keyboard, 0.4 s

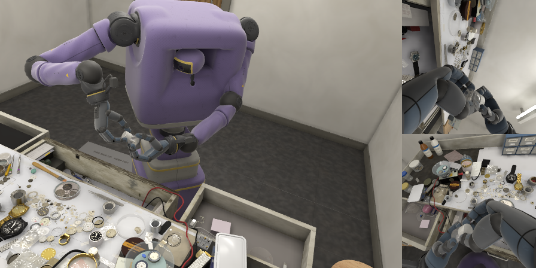R -155 540 750, 76 64 15, -33 56 -76, 16, tips 17 23 105, 26 55 107, 7 55 107. L -121 567 757, -77 -62 -14, 40 -64 66, 21, tips 18 -21 105, 26 -57 106, 7 -57 106. Camera 720, 8 56 83, 99 -14 0

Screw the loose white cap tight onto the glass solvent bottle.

R> a1 i3 e3 j1 z9 thumb -4 -33 10 index 0 26 10 middle 0 16 3 L> k1 x15 thumb 1 -4 -3 index 0 3 -2 middle 0 2 -1
